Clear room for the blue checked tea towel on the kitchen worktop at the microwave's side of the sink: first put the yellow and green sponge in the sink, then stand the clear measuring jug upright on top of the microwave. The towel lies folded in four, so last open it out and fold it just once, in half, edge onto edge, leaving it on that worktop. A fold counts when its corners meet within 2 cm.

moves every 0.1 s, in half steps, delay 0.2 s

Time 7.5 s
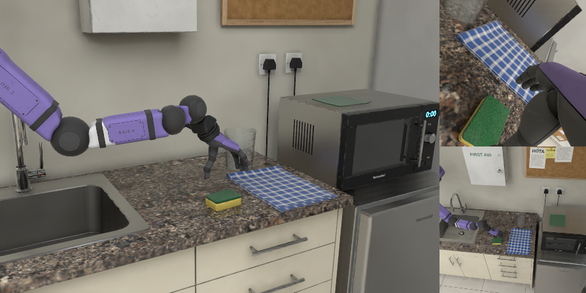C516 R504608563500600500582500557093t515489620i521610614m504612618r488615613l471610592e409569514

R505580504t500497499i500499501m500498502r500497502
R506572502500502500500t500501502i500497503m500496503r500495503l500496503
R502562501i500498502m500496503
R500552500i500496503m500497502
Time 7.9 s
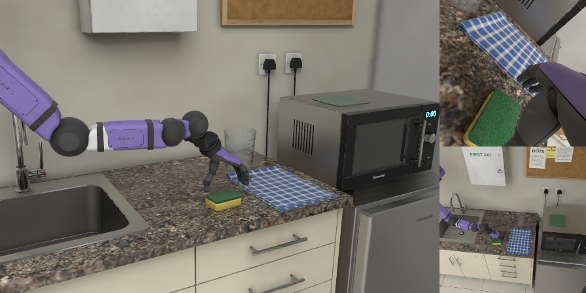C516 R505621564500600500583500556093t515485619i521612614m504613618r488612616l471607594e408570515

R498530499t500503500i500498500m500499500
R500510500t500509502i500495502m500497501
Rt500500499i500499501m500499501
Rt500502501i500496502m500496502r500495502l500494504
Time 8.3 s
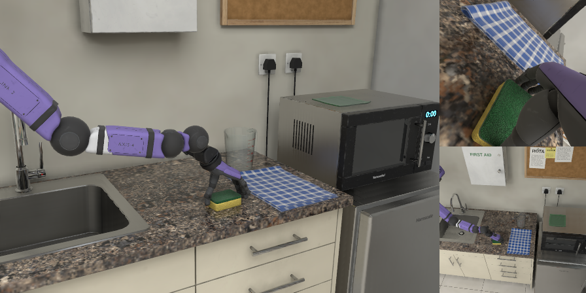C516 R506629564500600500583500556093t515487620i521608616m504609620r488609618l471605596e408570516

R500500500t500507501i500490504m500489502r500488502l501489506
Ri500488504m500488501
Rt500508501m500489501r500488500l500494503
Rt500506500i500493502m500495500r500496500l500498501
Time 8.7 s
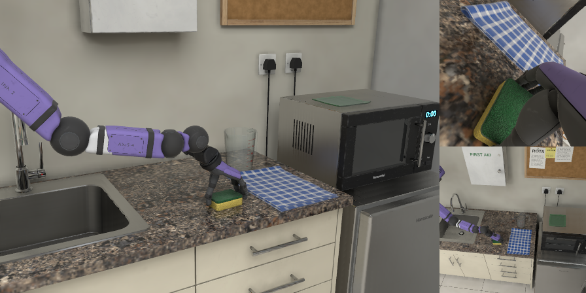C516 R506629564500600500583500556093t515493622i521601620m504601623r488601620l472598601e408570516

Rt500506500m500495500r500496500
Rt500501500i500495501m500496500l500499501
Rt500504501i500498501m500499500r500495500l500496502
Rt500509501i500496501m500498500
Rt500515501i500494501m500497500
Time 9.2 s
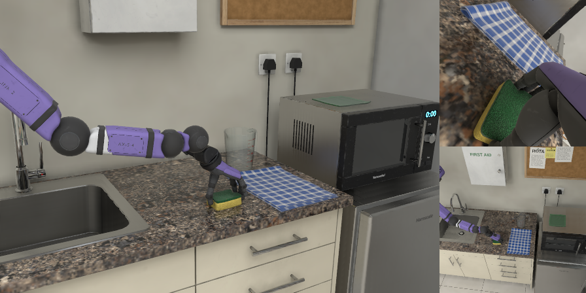C516 R506629564500600500583500556082t515497622i521595622m504595623r488594619l472594602e408570516

R500494500r500497500
R498470499t500513500i500493501m500496500r500497500l500499500
R493444496t500513500i500492501m500494500r500494500l500497501
R474424484t500513499i500492501m500494500l500497501
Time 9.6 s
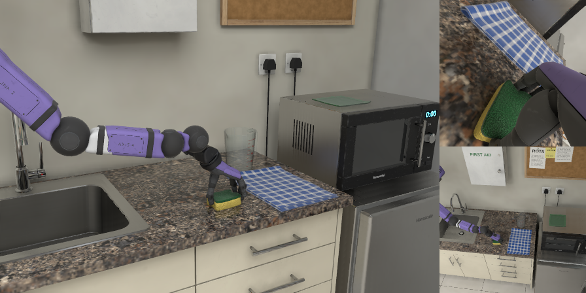C516 R506629564500600500583500556077t515501623i521593622m504593623r488592619l472590604e408570516

R457424475t500510500r500494500l500497501
R466450479t500507500i500495501m500496500r500494500l500497501
Rt500505500i500496501
Rt500504500i500497501
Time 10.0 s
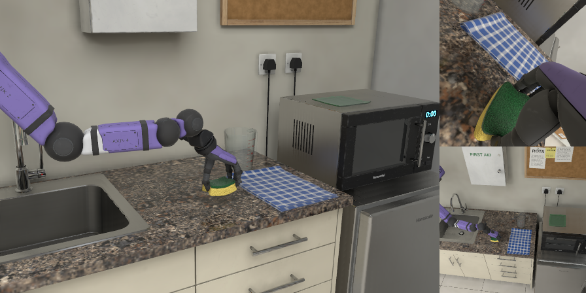C516 R501615561500600500583500556069t516506622i521589623m504590623r488588619l472587605e404573513

Rt500504500i500498501
R492500498501500498500t500504500i500499500m500498500l500499500
R460500488503500490500r500497500
R421502476503498482500t499504499
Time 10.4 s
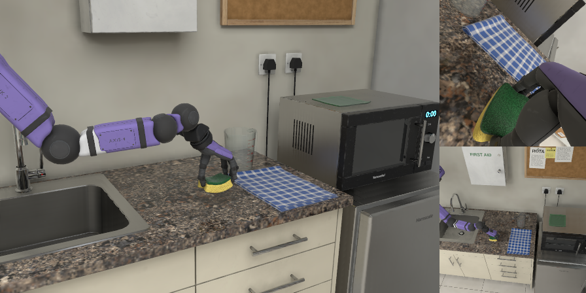C516 R499613560500600500583500556071t516503623i521588623m504589623r488586619l472585606e404574512

R395504466504498478500
R391500465504500480500
R391500465505500485500t499503500
R389502467504500487500
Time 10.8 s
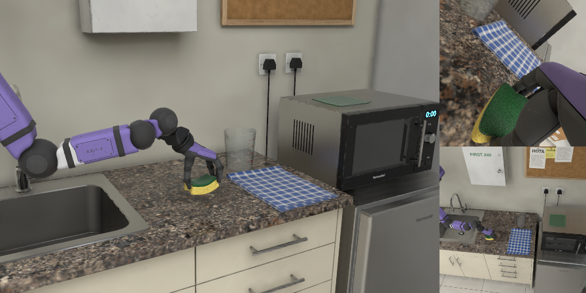C516 R486613556511599502582490557071t516503622i521589623m504589623r487586619l472584606e387584508

R389502467503500489500
R388502469503500490500
R393500468504500495500
R393500468503502497500
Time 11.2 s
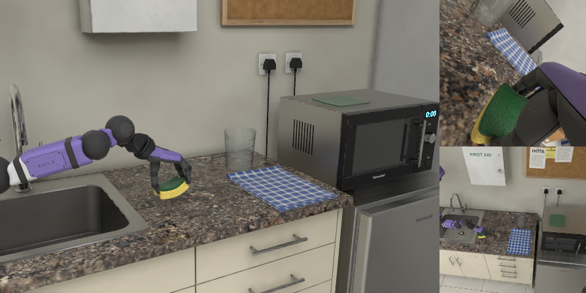C516 R464613550521598505580480556072t516503623i521589623m504589623r487586619l472584606e360591501

R393500466t499503499
R391502467
R393502466
R393508468499502504500
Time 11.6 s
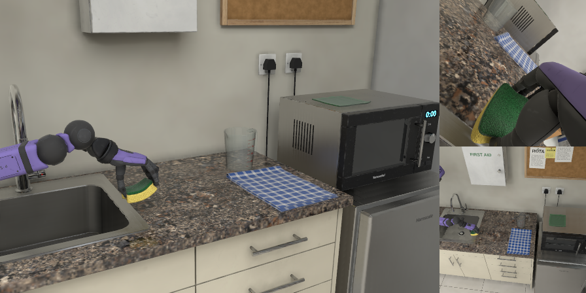C516 R442613543524597507580476555072t516503623i521589623m504589623r487585619l472584606e335590495

R397522469499502510500
R406540472498502514500
R421564476497502516500
R437586479495500517500
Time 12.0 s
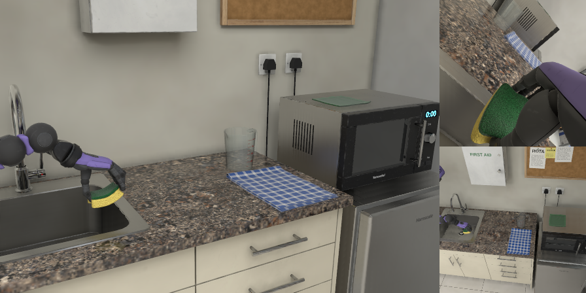C516 R420614536522597506581479554072t516502622i521589623m504589623r487585619l472584606e312583490

R462600487495500517500
R481606492493500517500
R491610495493500517500
R495612496493498515500
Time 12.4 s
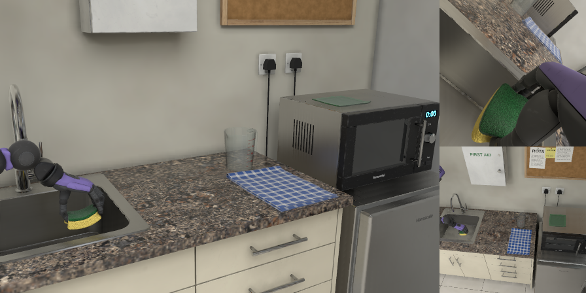C516 R407630532510599503583490554072t516502622i521589623m504589623r487585619l472584606e302577488

R496612499493498515500
R496606499494496513500
R499582498
R498560499
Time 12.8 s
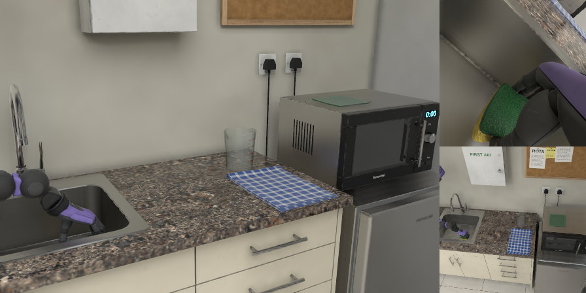C516 R405654532499600499583501555072t516502622i521589623m504589623r487585619l472584606e309581487

R498548499
R500544500
R502526501
hold
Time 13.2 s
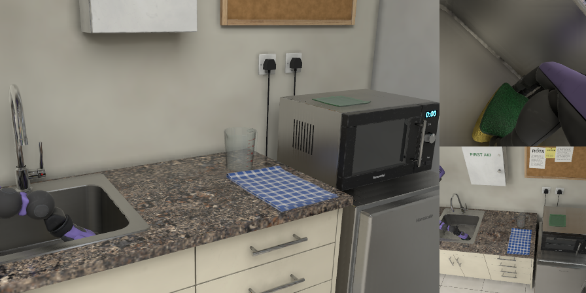C516 R404668531496600497583505556072t516502622i521589623m504589623r487585619l472584606e314584488

hold
hold
Rt499503500i500498500m500499500
Rt499500500i500502499m500503500r500503501l500505499
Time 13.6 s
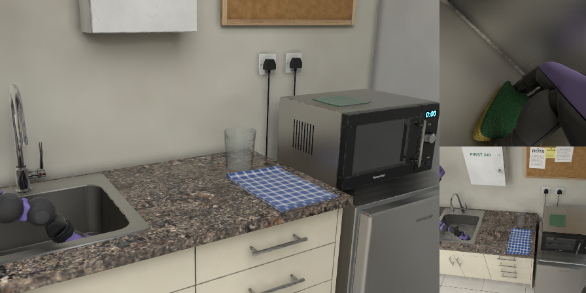C516 R405671531496600497583505556072t516502622i521590623m504589623r487586619l472584606e315584488

Rt499494500i501508498m500510500r500509501l500512496
Rt499490500i501511497m500513500r500517500l501513495
Rt499491500i501509498m500511500r500514499
Ri500507498r500510499l500507497
R500494500t500493498i500508497m500506499r500507498l499507496
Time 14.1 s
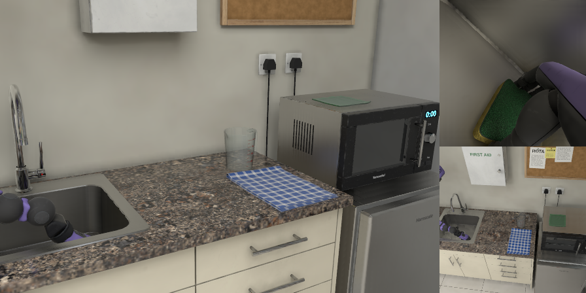C516 R405671531496600497583505556091t515494622i521600620m504600623r487599620l472596602e315584488

R500470500t501496498i500504498m500504498
R500438500t501496497i500504497m500505497r500505498l500504497
R500410500501502496500t500497498m500504497r500504498l500504497
R500394500502504492500t500497498i500504497m500505497r500504497l500504497
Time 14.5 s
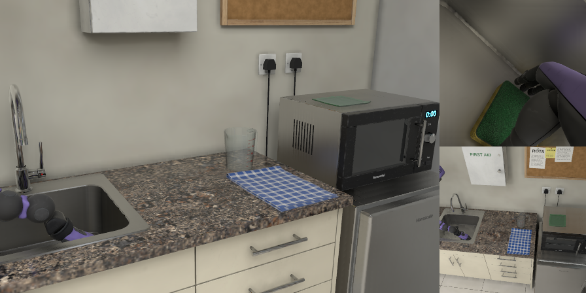C516 R405667531496600497583505556093t515487621i521607617m504607622r487608618l472603597e314584488

R498388499503504490500t499496498i500504498m500505498r500504497l500505496
R500386500503504490500t500496498i500505497m500505497r500505497l500505496
R501388502503504489500t499494498i500505497m500505497r500505497l500505496
R507390506505502489500t500496498r500504497l500504497
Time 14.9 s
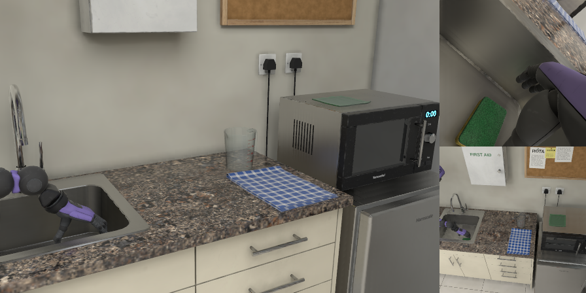C516 R405646531501600499584499554093t515483618i522611614m503613618r487613615l472608594e307580485

R523396515506500487500t500494498i500505497m501505497r500505497l499504496
R541404529506498487500t500495498i500504497m501504497r500505497l499504496
R562426544505496489500t500494496i500505496m500505496r500506496l499505495
R577448557505496491500
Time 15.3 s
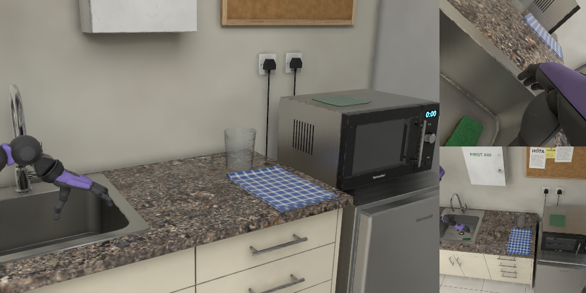C516 R408624534510599502584490553093t515477616i522617611m504619615r487619611l471614589e304578483

R587474566504496495500t500494494i500505495m500505495r501505495l499504495
R591492567502496501500t503495495i500504497m500504497r501503497
R594504568501498504500t504493493i500506495m500506495r500505495l499504495
R595506566500500506500t502496496i500503497m500503497r500503497l499502497
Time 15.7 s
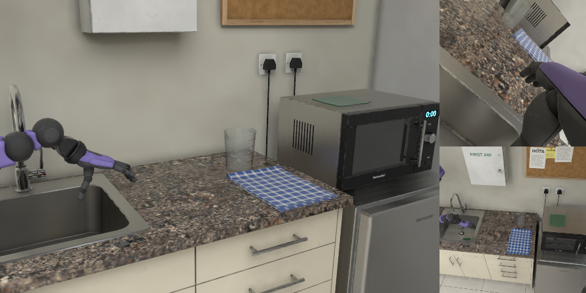C516 R423615545515599506582485555093t512471612i522622606m504624610r487625606l470619584e321586485

R592508567499502510500t501494495i500506494m500506494r500506494l499504494
R584506561499502510500t500496497l499503496
R553502539
R517502513499500502500r500501499
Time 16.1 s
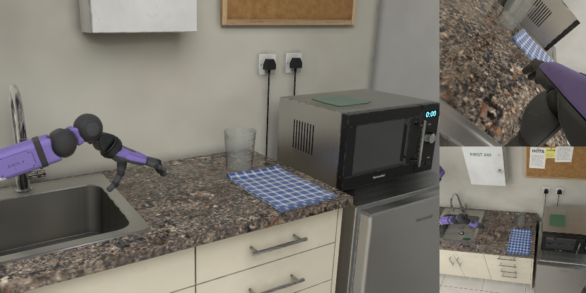C516 R443616559509599505583490555093t515465606i522628601m504630605r488630601l469623578e345591496

hold
hold
hold
hold
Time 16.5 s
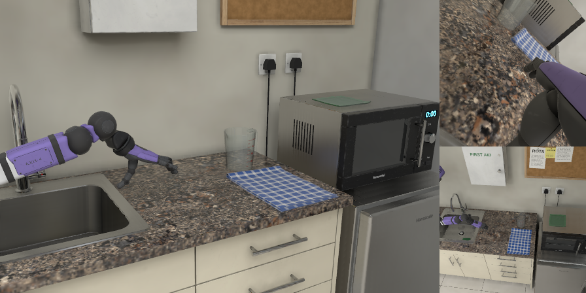C516 R447616562507600505583492555093t515463605i522630599m504632603r488632599l468624577e354592501

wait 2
R500498500
R500490500e500490500
R500476500e500476500
R500462500e500462500
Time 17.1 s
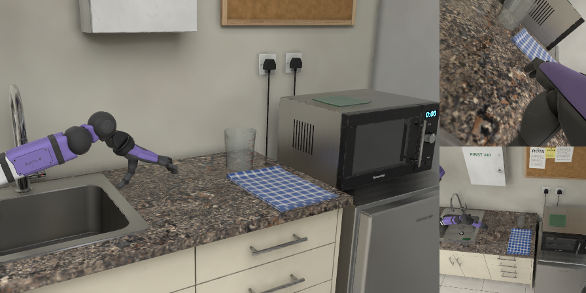C516 R447616562507600505583491555093t515463605i522630599m504632603r488632599l468624577e354592500

R500452500e502456501
R500444500e504454501
R500446500e504454501
R500452500e500456500
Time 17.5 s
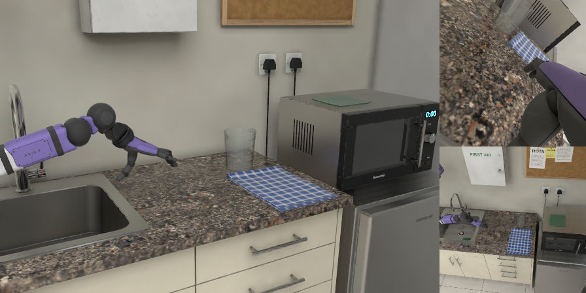C516 R447609562507600505583491555093t515463605i522630599m504632603r488632599l468624577e354585501

R500456500e500456500
R500456500e500456500
R500458500e500456500
R502458501e500456500
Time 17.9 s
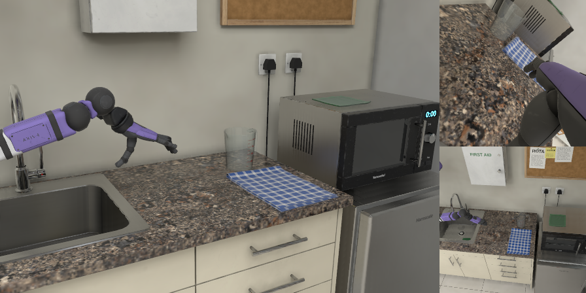C516 R447599562507600505583491555093t515463605i522630599m504632603r488632599l468624577e354576501

R500458500e500456500
R500456500e500456500
R501456498e498456499
R500458500e498456499
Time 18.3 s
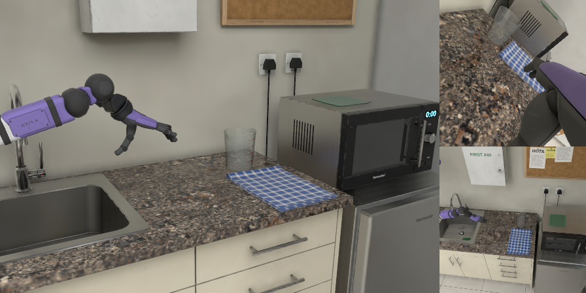C516 R447590562507600505583491555093t515463605i522630599m504632603r488632599l468624577e354567501

R500464500e496456499
R500476500e496462499
R500488500
hold
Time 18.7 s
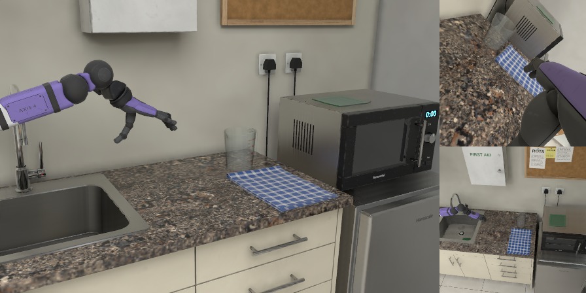C516 R447581562507600505583491555093t515463605i522630599m504632603r488632599l468624577e354558501

hold
hold
hold
hold
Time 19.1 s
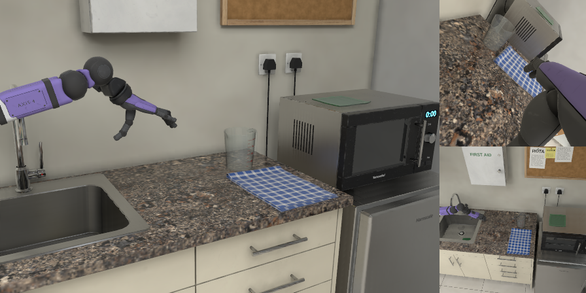C516 R447580562507600505583491555093t515463605i522630599m504632603r488632599l468624577e354555500

B505500500
B514500500
B525500500
B535500501
B544500501
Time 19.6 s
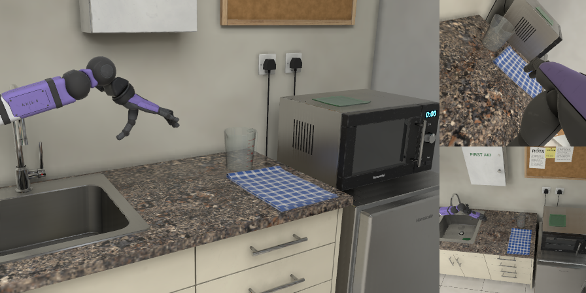C516 R450580563507600505583491555093t515463605i522630599m504632603r488632599l468624577e356555501

B552500501
B559500500
B564500500
B569500501
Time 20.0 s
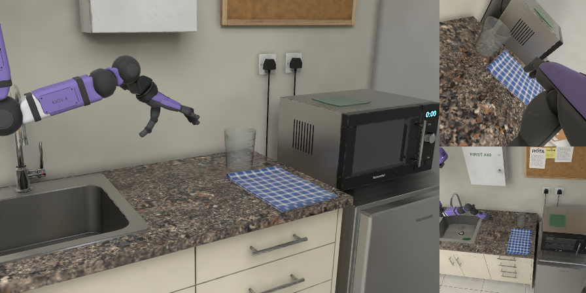C516 R466580573507600505583491555093t515463605i522630599m504632603r488632599l468624577e370555510

B572499501
B573499501
B572500501
B570500501
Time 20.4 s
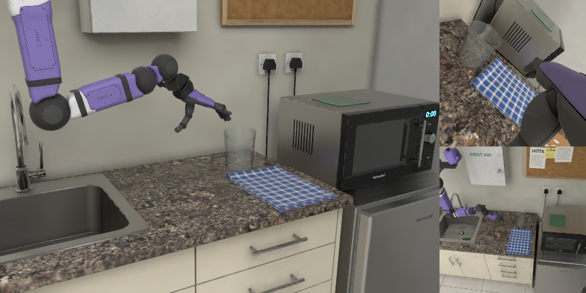C516 R491580587507600505583491555093t515463605i522630599m504632603r488632599l468624577e394555523

B567500501
B562500500
B556499500
B549499501
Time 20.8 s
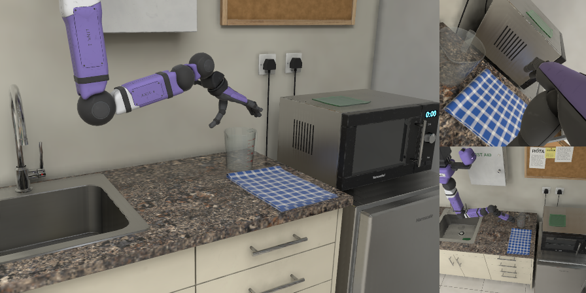C516 R515580601507600505583491555093t515463605i522630599m504632603r488632599l468624577e420555538

B540500501
B531500501
B521500500
B510500500
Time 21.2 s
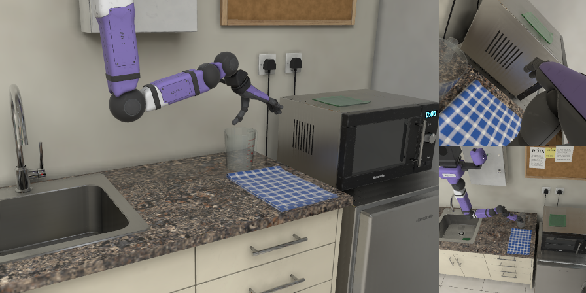C516 R532580611507600505583491555093t515463605i522630599m504632603r488632599l468624577e438555548

hold
hold
hold
hold
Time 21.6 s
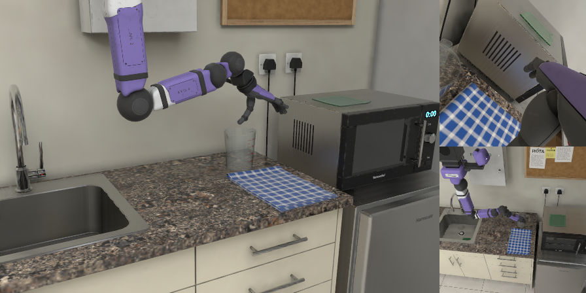C516 R535580612507600505583491555093t515463605i522630599m504632603r488632599l468624577e443555551

R493508502513506498500
R485518502528512496500r500500501
R477524501536516498500
R480522502538516499500
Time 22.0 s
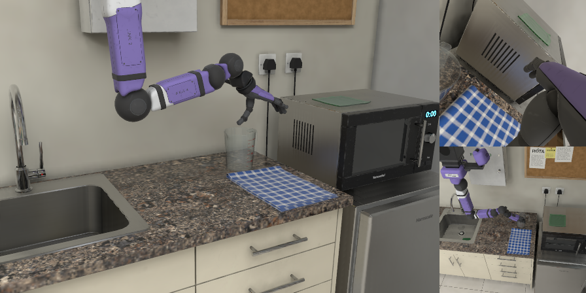C516 R534581613508599510584487553093t515463605i522630599m504632603r488632599l468624577e441555550

R482520503537514501500
R483522501539512503500
R484520504538512505500
R484520504538512507500t500501501i499500501r500499500l500499501
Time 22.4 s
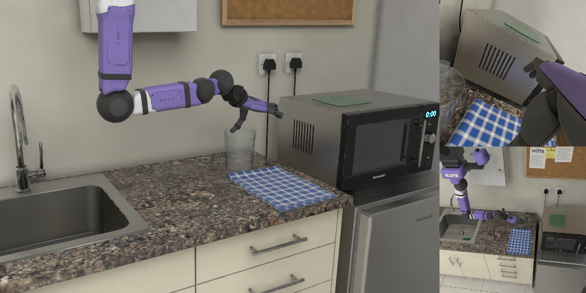C516 R530585614511593535589475539093t515463605i522630599m504632603r488632600l468624577e431555545

R484520504538512507500i499499501m500499501
R485520502537512509500
R485520502536510511500
R487520502536510511500r500500501
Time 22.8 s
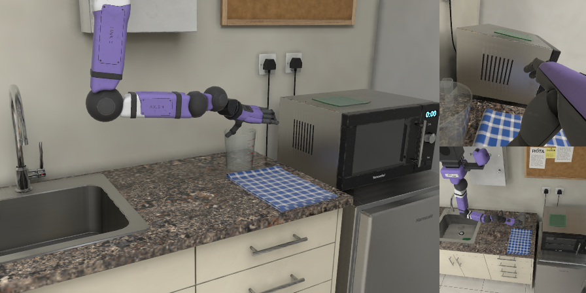C516 R527589616511581557593471524093t515464605i521630599m504632603r488631600l468623578e424554543

R489520503538510513500l501499502
R487518502538508513500
R487518502535508515500l500500501
R487520502535508515500l500501499
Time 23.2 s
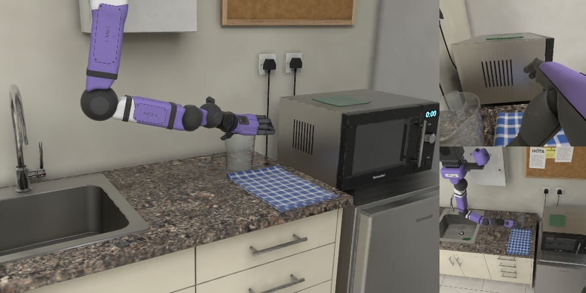C516 R525592617509564576596474510093t515464606i521629600m504631604r488631601l469623578e420553543

R488520505535506515500
R489518503535506517500r500499500
R489518503535504517500t500503502i500499501m500499500
R489518503537504517500t500500499i501500500m500501500
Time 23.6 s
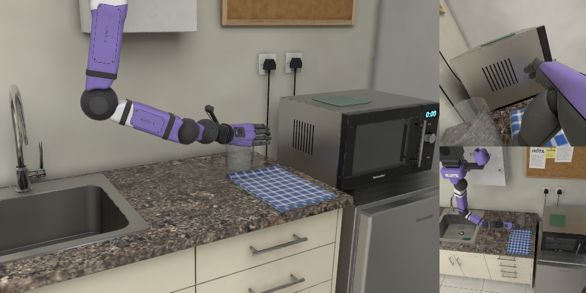C516 R522595618508544589599483500093t515464606i521629600m504631604r488631601l469623578e420553544

R490518505536504519500t500503502i500499501m500499501
R488516505532504518500t500499499
R491512502519502512500m500499501
hold
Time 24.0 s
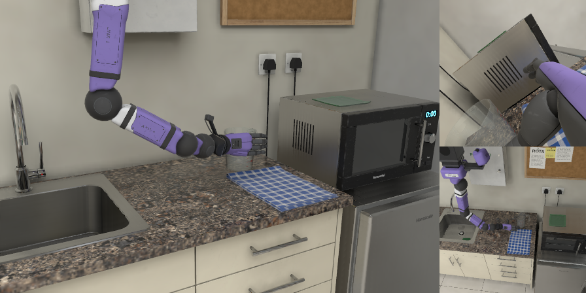C516 R520598619506521597600497494093t514466607i521629600m504631604r488630601l468623578e423554545

hold
hold
R502512528
R505526554
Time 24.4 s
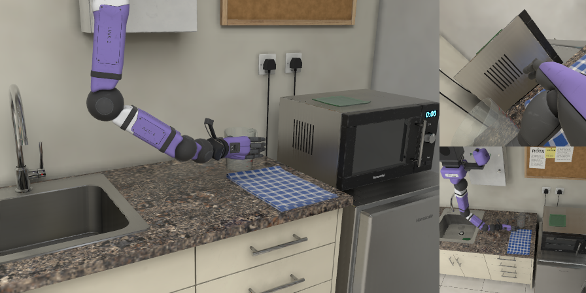C516 R519599619506516599600500494093t514465606i521628601m504630605r488630601l468623578e424554546

R506532569
R505534566
R505532566
R505528566t501501500r500499501l500499501
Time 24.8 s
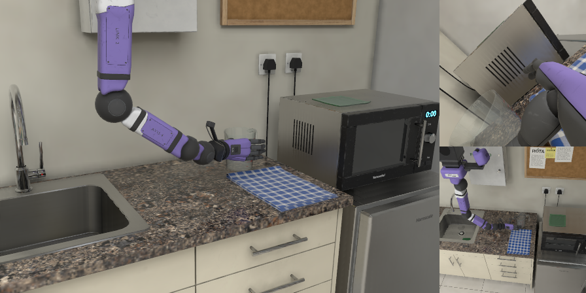C516 R520604630506516599600500494093t514465606i521628601m504630605r488630601l468623578e430555545

R503520559t501500500i500499501m500499501
R503514551i501500500m500499500r500498502l501498502
R503510547t500504503i500498502m500498501
R504506543t500501500i500501500m501500500l500500501
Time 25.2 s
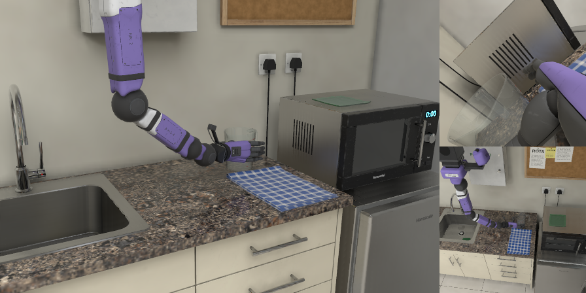C516 R521609643506515599600500494093t515465607i521628601m504630605r488630602l469622579e439555549

R502504530t500505504i500498502m500499501r500496504l501497504
R501502511t500499499i500499500r499500500l500500501
Ri500499501r500501499
Rt500503502i500495504m500497503r500496504l501499502
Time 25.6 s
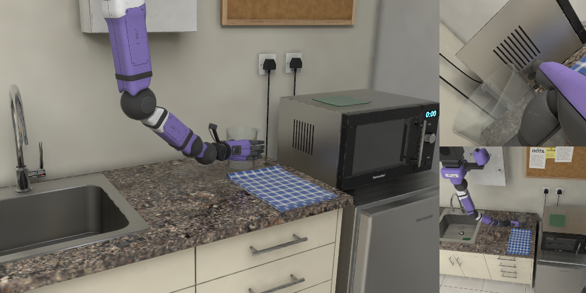C516 R521610650506516599600500494093t515468608i521627602m504629606r488627605l469620582e444555554

Rt500507507i500489509m500489509r500488509l502491510
Rt500513509i500488510m500489510r500488510l502490510
Rt500508507i500488509m500488509r500487509l501489510
Rt501498500i500488508m500488508r500488508l501489509
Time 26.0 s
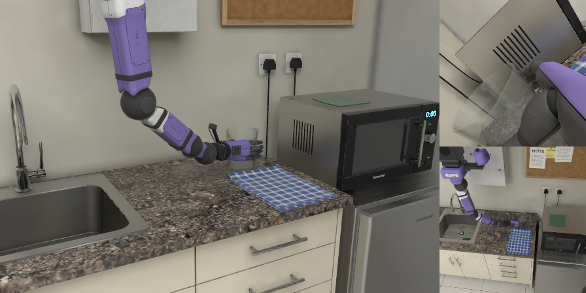C516 R521610650506516599600500494093t515471612i521619609m504622612r488620610l471615587e444555554

Rt500492493i500492505m500487507r500486505l501490508
Rt500492492i500501499m500488505r500489503l501490506
Rt500496495i500503497m500493501r500495501l500496503
Rt500510507i500492503m500501499
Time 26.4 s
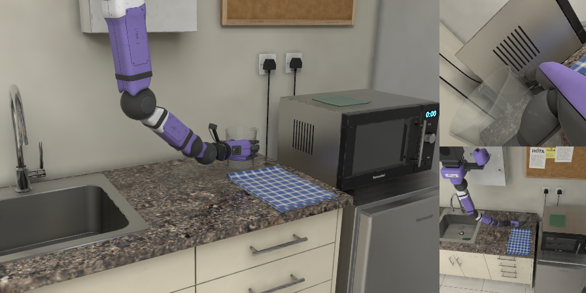C516 R521610650506516599600500494093t515471612i521608617m504607622r488604619l472602598e444555554

Rt501519512i500486506m500501499
R500498500t501522511i500484506m500498500
R500488500t501517506m500496501
R500478500t501517504i499484504m500490502r500493500l500495502
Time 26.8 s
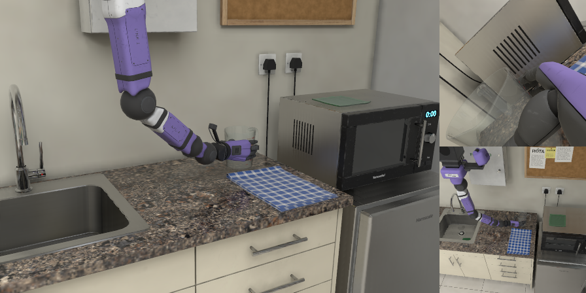C516 R521610650506516599600500494093t515481619i521602619m504606622r488602620l472599600e444555554

R500464500t501521503i499483504m500489502r500491500l500493503
R500452500t501521502i500482503r500492499
R502440501t500522502i500483503m500491500r500498500l500496502
R502440501r500496501
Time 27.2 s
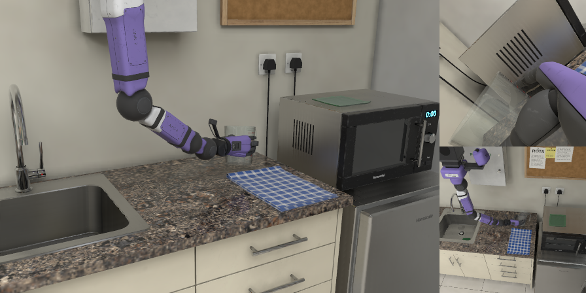C516 R521605650506516599600500494093t515485621i521599621m504600623r487598619l472594602e442555552

R500458500i500482503r500494501
Rt499520502r500495501
hold
hold
